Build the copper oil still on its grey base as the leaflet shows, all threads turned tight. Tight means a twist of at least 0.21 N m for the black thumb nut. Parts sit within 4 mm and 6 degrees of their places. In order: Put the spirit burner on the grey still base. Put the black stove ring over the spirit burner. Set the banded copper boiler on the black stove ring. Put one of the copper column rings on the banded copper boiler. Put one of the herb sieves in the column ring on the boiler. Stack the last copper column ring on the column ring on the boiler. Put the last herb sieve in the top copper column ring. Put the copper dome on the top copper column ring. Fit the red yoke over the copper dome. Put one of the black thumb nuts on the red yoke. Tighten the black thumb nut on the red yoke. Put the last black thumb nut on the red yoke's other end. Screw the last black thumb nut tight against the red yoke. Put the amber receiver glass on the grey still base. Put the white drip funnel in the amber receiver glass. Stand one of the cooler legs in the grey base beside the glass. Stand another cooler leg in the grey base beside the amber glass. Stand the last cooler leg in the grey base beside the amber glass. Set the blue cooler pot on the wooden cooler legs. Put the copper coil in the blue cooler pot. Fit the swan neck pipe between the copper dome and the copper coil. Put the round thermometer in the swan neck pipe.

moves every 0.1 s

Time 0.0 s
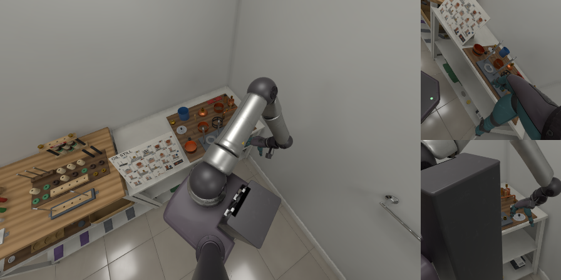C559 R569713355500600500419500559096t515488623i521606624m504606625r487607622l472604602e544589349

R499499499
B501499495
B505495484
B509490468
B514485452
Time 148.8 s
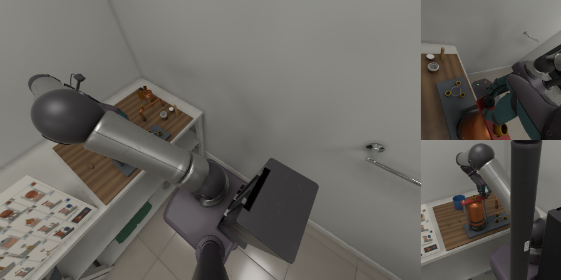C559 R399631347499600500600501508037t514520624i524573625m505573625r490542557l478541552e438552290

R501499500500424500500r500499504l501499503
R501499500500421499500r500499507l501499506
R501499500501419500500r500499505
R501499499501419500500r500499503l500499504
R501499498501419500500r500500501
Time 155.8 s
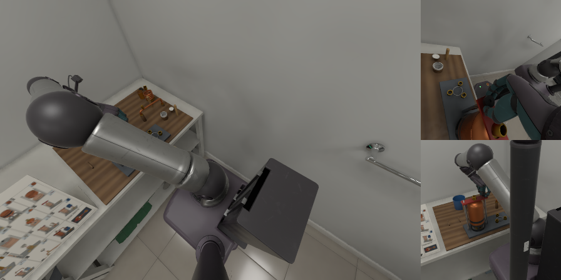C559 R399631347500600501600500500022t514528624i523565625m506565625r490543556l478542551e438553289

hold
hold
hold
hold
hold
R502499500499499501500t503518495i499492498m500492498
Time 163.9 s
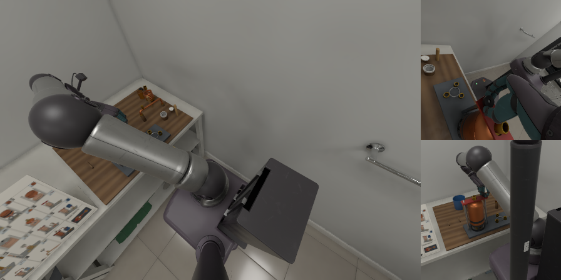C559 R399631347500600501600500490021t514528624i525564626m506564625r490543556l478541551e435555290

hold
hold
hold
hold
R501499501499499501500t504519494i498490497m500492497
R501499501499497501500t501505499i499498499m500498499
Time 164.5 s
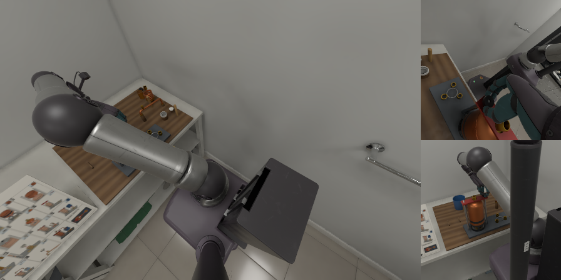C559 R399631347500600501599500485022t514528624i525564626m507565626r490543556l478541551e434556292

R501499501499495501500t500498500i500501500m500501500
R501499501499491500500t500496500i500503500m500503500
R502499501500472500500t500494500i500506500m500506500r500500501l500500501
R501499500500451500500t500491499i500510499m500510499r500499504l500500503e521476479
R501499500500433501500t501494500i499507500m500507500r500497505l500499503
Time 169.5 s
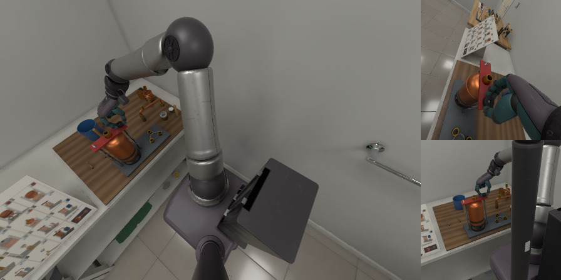C559 R398631347501600500409500459022t514527624i523564626m506565625r491540559l479540554e489541325

R501499501500572500500i498486495r500501497l500501498
R501499501501564500500
R501499501501554501500
R502499501501546501500m500487495r499501499l500501499
R502499501501541501500
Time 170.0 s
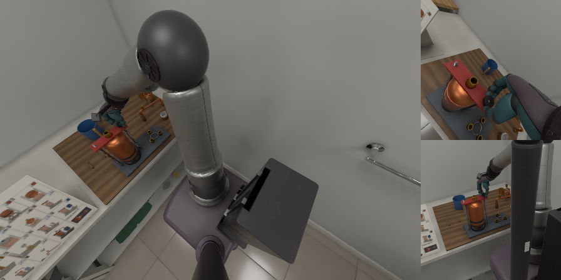C559 R398631347501600500407501536022t514528624i524564625m506564625r490542556l478542551e487531302

R501499500500539501500
R501499500500537501500
R501498500500537501500
R501499500500538500500
R501499500500542500500
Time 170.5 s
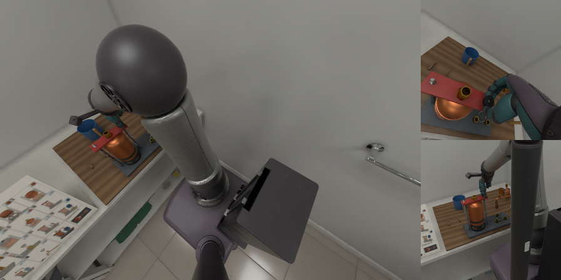C559 R398631347500600499435501576022t514528624i524564625m507565625r490542556l478542551e480530288

R501498501501546500500
R501498501501552500500
R501498501501560500500t505527490r500501499
R501498501501567500500
R501498501501572500500e445523493
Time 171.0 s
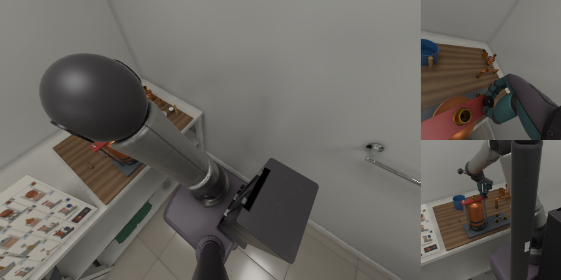C559 R398631348500600499504501600022t515527624i524564625m507564625r490543556l478542551e468533281

R501498501501574500500
R501498500500574500500
R501498500500574500500
R501499500499574500500
R501499500499574500500
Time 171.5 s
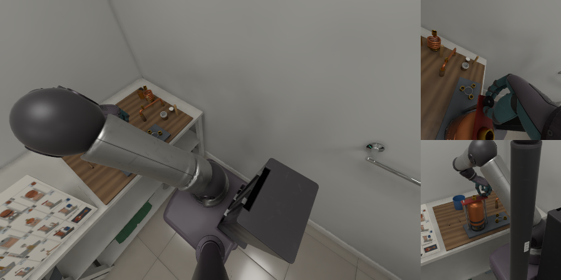C559 R399631348499600501586500551022t514527624i524563625m507565625r490543556l478542551e446545282

R501499500499574500500
R501498500499566500500
R501498500498545500500
Rt506527490
R501498501498510501500
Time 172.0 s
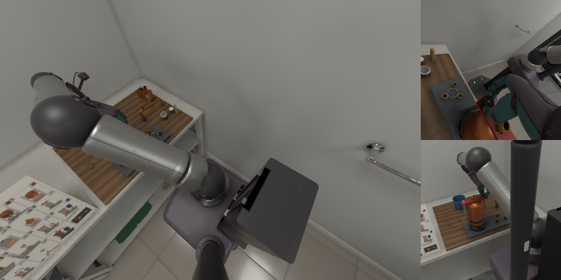C559 R399631347501600501599500486022t515528624i524564625m507565625r490543556l478542551e434556291

hold
hold
hold
R501498501500498500500t503517495i499492498m499492497
R501498501500496500500t501503500i500499500m500498500
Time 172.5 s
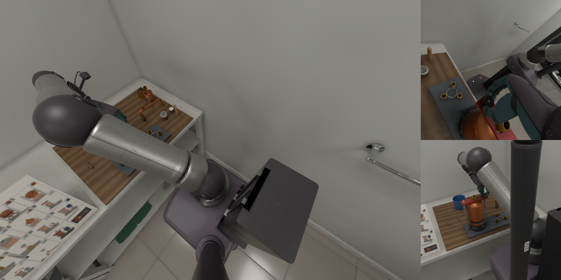C559 R399631347500600500599500485023t515527624i524564626m506565626r490543556l478542551e434557292

R501498500500495500500t500498500i500502500m500502500
R501499500500491501500t500496500i500503500m501503500
R501499500500473501500t500493499i500507499m500507499r500499501l500499501
R502500500500451501500t500492500i499509499m500509499r500497503l500500503
R502499500500433500500t500495501i500507500m500506500r500498506l501498505
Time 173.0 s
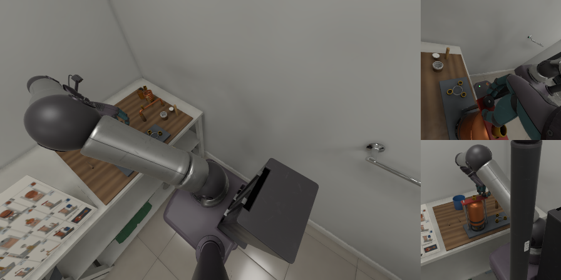C559 R399631347499600500599501517040t515519624i524574625m507574625r490540558l478541553e437554288

R502499500500424500500i500503500m500502500r500499504l500499503
R501499500501421499500t500501500r500500503l501498504
R501499500501419500500r500501504
R501499499501419500500l501499503
R501500498500419500500r500500502l500500502
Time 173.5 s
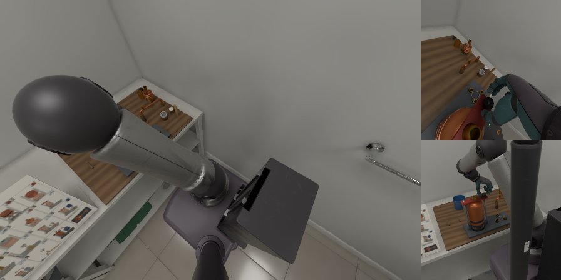C559 R399631348500600499535501594041t515519624i524575625m507575625r490541564l479539559e456538280

R501500498501422500500r500500502
R501500498501426500500
R501499498501435501500r500500501
R502499499501446501500
R502498500501455502500
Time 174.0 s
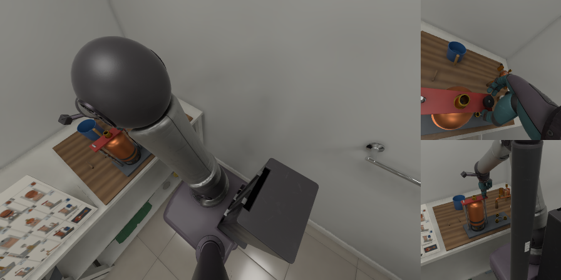C559 R398631347501600499448501585041t515519624i524575625m507575625r490540566l479539559e475530284

R502498501500460501500
R502498501500462501500
R502498501500463501500
R501498501501463501500
R501498501501463501500
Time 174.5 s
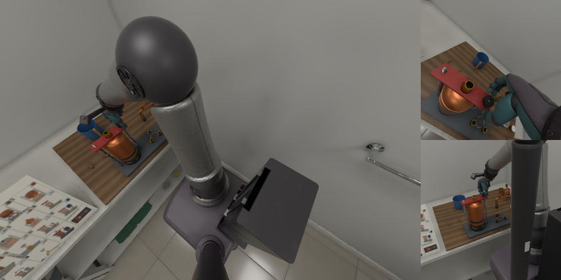C559 R399631347501600500413501549041t515519624i524575625m507575625r490540566l479539559e483530294

R501499501500460501500
R501499501500453501500e518511550
R501498500500444501500
R500497500500435502500
R501497500499427502500
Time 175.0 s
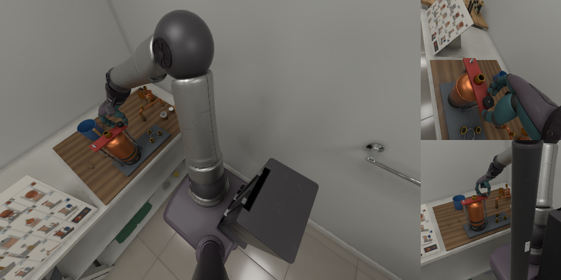C559 R398631347501600501401501483041t515519624i524575625m507575625r490540566l479539559e489534312

R501498501499423502500
R502499501499420501500
R503500502500420500500
R503501501500420500500
R503502501500420499500
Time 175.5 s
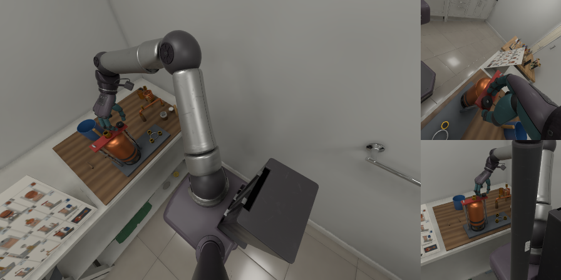C559 R398630347498600500466500406041t515519624i524575625m507575625r490540566l479539559e482551337

R502502500501420499500
R502502500501437498500
R501501500501460498500
hold
hold
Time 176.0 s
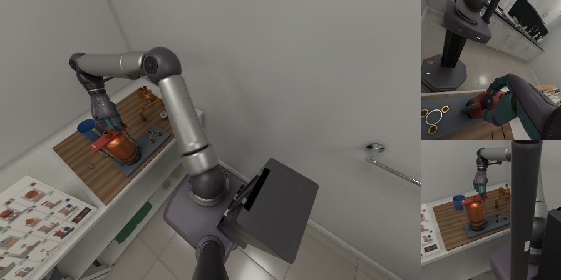C559 R399631347499600500531500405041t515519624i524575625m507575625r490540566l479539559e468562342

hold
hold
R501500499500501500500t500502500i500499500m500497500
R501500499500503500500t500512500i500489500m500488500
R501499499500505500500m500488500
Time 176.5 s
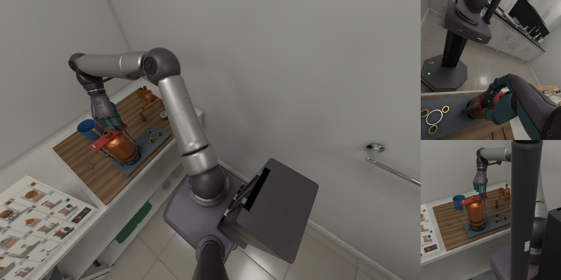C559 R398631347500600500531500405028t515526624i524569625m507568626r490540566l479539559e467562342

R501499500500509500500t500511500i500488500m500492500
R501499500500526500500t501500500i499500500m500498499
R501500500500545500500t501510497i499497499m499494497r500500499l500500499
R502500500500562500500t503521493i498491497m499489495r500500497l501500497
R502499500500570500500t503528489i498486495m499486494
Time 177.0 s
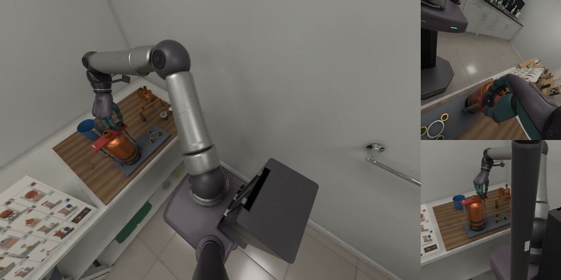C559 R399631347500600500484501401022t515529624i524566625m506565625r490540564l479539558e475557341

R501499499499573500500r500500497l501501497
R501498499499574501500t503527490i498486496m499485494r500500497
R501498499500574501500t504527490r500500497l500500498
R501498500500574501500t504524491i498488496m500487495r500500497l500500498
R501499500500574500500t504525491l500500498
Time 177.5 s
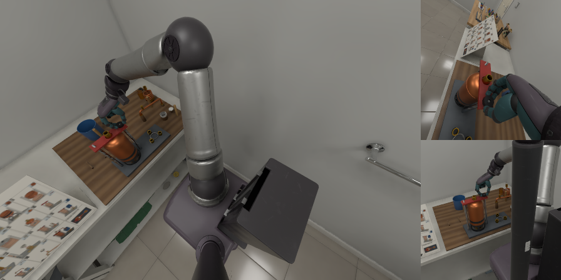C559 R398631347501600500409500459021t514528624i524564625m506564625r490540560l479540554e489541325

R501499500500572500500t504528490i498487496m500487495r500501497l500501498
R501499500501564500500l500501498
R501499500501554501500
R501499500501546501500r499501499l500501499
R501499500501541501500
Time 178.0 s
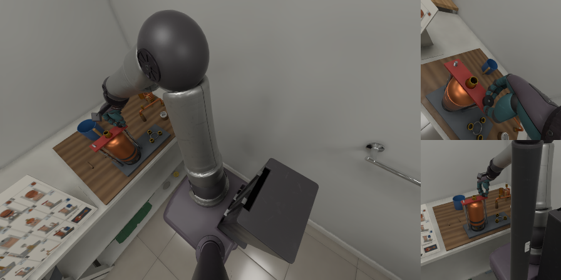C559 R399631347501600499407501536021t514529624i524565625m506565625r490542557l478541551e487531302

R500499500501538501500
R500499500501537500500t504526491i497487496r500501499
R500499500500536500500
R500499501500538500500t504528489r500501499
R501499501500542500500
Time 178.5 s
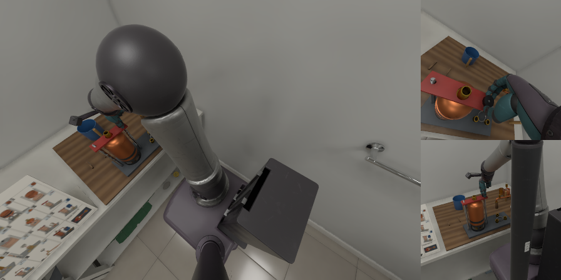C559 R398631347500600499435501576021t514529624i524565625m506565625r490543556l478542551e480530289

R501498501501547500500i498486495
R501498501501552500500
R501498501501560500500
R501498502501567500500t503522493i498489497m500489496l500500499
R501498501501572500500
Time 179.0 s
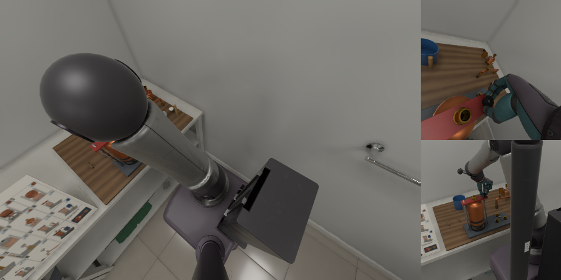C559 R399631347500600499504501600021t514528624i524564625m506564625r490543556l478542551e468533281

R501498501501573500500t503526491i498488496m500488495
R501499501501574500500t504529489i498487496m500488495
R501499500500574500500
R501499501500574500500
R501499500499574500500m500487495
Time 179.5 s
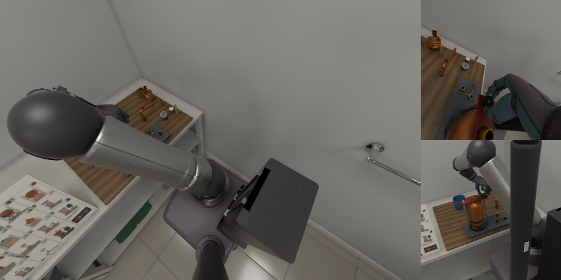C559 R399631348500600501586500552021t513528624i524564625m506564626r490543556l478542550e445545281

R501499501499574500500
R501499501499566500500
R501499501499546500500
hold
hold
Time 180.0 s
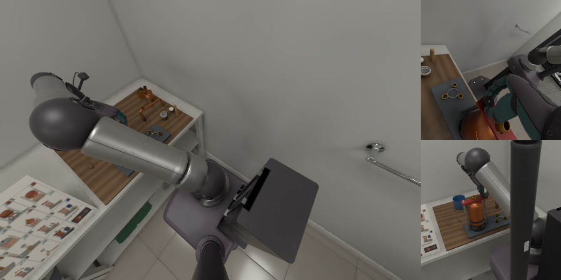C559 R399631347501600501599499486021t512529624i524564625m507565626r490543556l478542550e434557290

Rt508528489
hold
hold
R502498501499498501500t504518495i499492498m499491497
R502498501499497501500t500503500i500498500m500498500
